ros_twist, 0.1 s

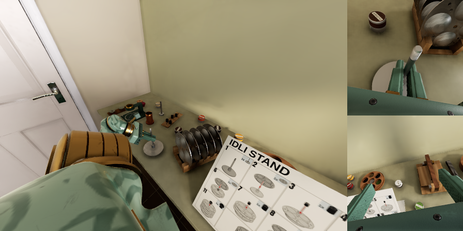R 440 -295 455, 85 18 -50, 22 -98 1, 110. L 272 510 88, 76 -27 -59, -34 -94 0, 8. Base. Head 59 34. Camera 135 76 537, 43 70 -56, 85 -52 0

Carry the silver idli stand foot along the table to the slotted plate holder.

right_twist: {linear: {x: 0.000, y: 0.000, z: 0.000}, angular: {x: 0.00, y: 0.00, z: 0.00}}
right_gripper: {position: 0.110}
left_twist: {linear: {x: 0.002, y: -0.003, z: -0.024}, angular: {x: 0.00, y: 0.00, z: 0.00}}
left_gripper: {position: 0.000}
cmd_vel: {linear: {x: 0.000, y: 0.000}, angular: {z: 0.00}}
head: {pan: 0.00, tilt: 0.00}
